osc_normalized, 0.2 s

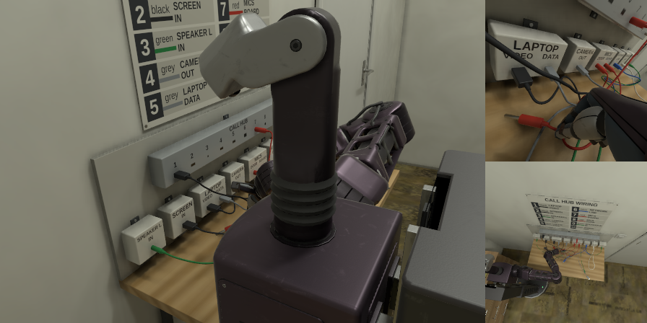R 366 -385 903, 23 15 -96, 53 -85 0, 0, tips 13 36 106, 14 43 106, 5 37 55, -8 33 49, -18 33 45. Base. Camera -82 302 1422, 51 -76 -40, -84 -54 -5

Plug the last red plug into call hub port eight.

[-0.033, 0.033, 0.030, 0.000, -0.003, 0.054, 1.00, 0.000, 0.000, 0.000, 0.000, 0.000, 0.000, 0.000, 0.001, -0.006, -0.006, 0.003, -0.008, -0.001, 0.002, -0.007, 0.000, 0.000, 0.000]
